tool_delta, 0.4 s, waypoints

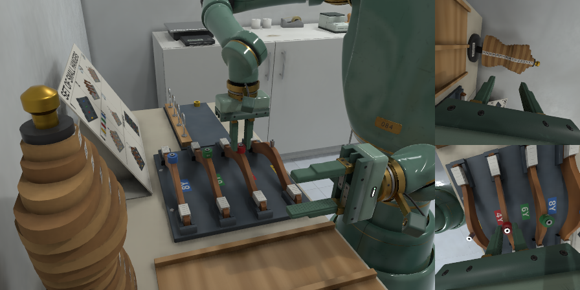R 54 384 695, 0 100 0, -96 0 -28, 21. L 116 298 392, -96 0 -27, 0 -100 0, 52. Base. Camera 487, 0 49 87, 100 0 0

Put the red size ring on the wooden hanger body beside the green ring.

R499500501500500501512 L500500500 B500500500
